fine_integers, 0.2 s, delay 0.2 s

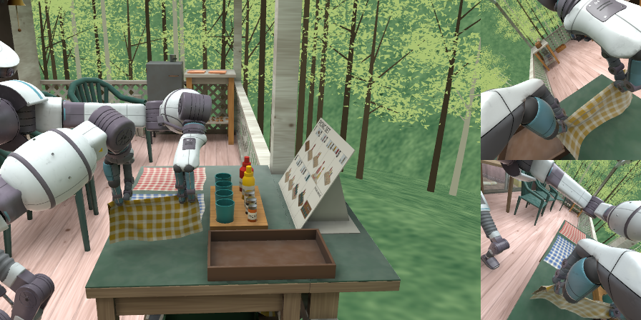R 615 -51 156, -1 0 -100, -28 96 0, 0, tips 21 44 153, 34 57 153, 6 56 153. L 784 2 156, 0 0 -100, -28 96 0, 0, tips 21 -46 154, 32 -62 155, 6 -59 154. Base. Camera 1215 -1056 633, -24 92 -31, 97 26 1
61488,-5147,15581,4453,-31046,-46,0,2148,4362,15253,3352,5725,15326,563,5633,15261,78359,170,15571,-4501,31063,46,0,2057,-4564,15383,3175,-6161,15467,564,-5933,15372,0,0,0

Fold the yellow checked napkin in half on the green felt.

61488,-5199,15231,4419,-31029,-28,0,2421,6497,14495,2888,4510,14778,622,5279,15075,78458,175,15271,-4502,31060,39,0,2537,-7815,14010,2788,-4087,14509,673,-5093,14900,0,0,0
